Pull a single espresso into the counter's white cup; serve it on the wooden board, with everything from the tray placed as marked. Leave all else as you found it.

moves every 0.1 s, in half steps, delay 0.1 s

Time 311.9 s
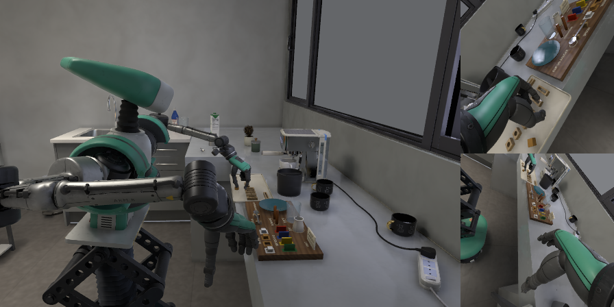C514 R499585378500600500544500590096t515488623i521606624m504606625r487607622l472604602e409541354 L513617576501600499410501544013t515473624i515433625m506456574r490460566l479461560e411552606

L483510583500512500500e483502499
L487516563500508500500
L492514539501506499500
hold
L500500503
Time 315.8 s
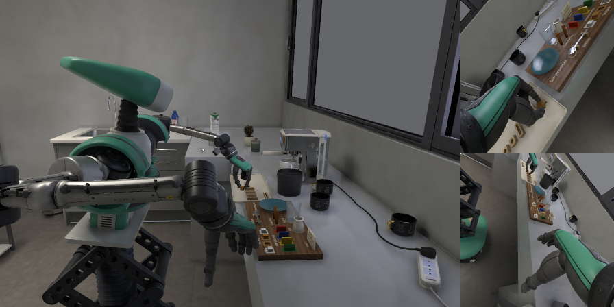C514 R499585378500600500544500590096t515488623i521606624m504606625r487607622l472604602e409541353 L516614557502600500406501534004t515467624i516440625m506456565r490459558l478459552e422559607

L520496388500486500500
L520496388500486500500
L522496387500484500500
L522496387500484500500e610550452
L520496388500486500500e610542440
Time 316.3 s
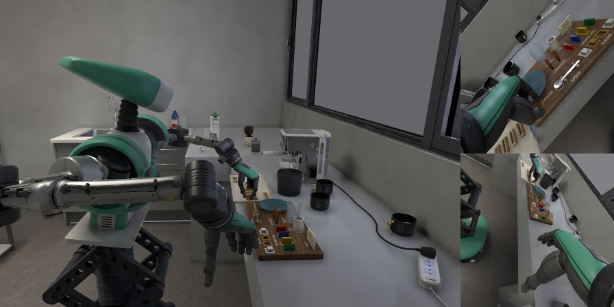C514 R499585378500600500544500590096t515488623i521606624m504606625r487607622l472604602e409541354 L522613528502600500402502521004t515467624i516440625m506456565r490459558l478459552e447573599

L520498388500486500500e606538427
L519496386499486499500e601532415
L519496386500486497500e595526405
L519496386501486499500e586520399
L519496386500486500500e577512391
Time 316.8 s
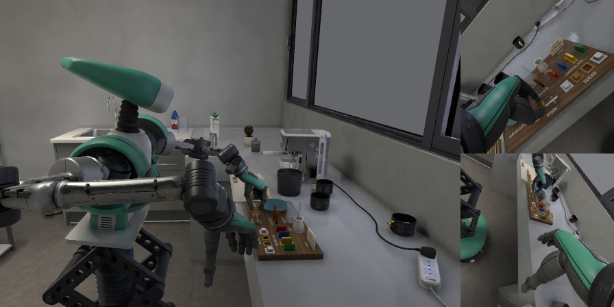C514 R499585378500600500544500590096t515488623i521606624m504606625r487607622l472604602e409542354 L527612502502600500400502509004t515467624i516440625m506456565r490459558l478459552e468580582

L519498389500486500500e566506390
L520500393500486500500e554504393
L517506402499488499500e541502399
L513516413499490499500
L511526437499492499500
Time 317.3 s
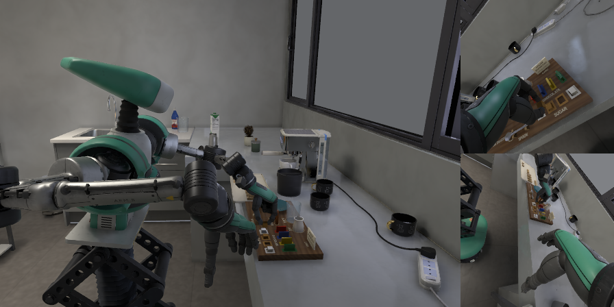C514 R499585378500600500544500590096t515488623i521606624m504606625r487607622l472604602e409542354 L532613471501600500400501496004t515467624i516440625m506456565r490459558l478459552e485582550

L505538469
L502536493
L500520503
L500504503
L499500501500500500500
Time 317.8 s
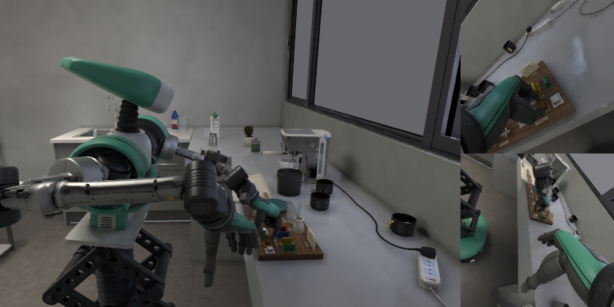C514 R499585378500600500544500590096t515488623i521606624m504606625r487607622l472604602e409542354 L533620465502600500400502493004t515467624i516440625m506456565r490459558l478459552e485585546

hold
hold
L499504501
L499508501
L497508500
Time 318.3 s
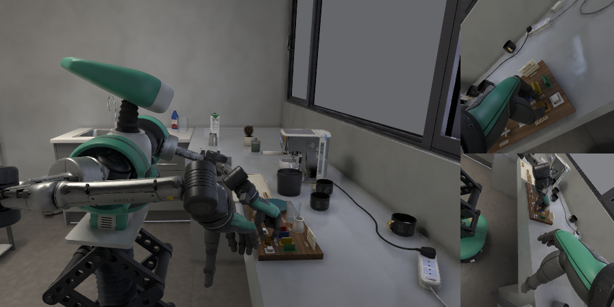C514 R499585378500600500544500590096t515488623i521606624m504606625r487607622l472604602e409542354 L533621466502600500400502493004t515467624i516440625m506456565r490459558l478459552e485585546

L499506499
L500506500
L500508500
L500508500
L500506500
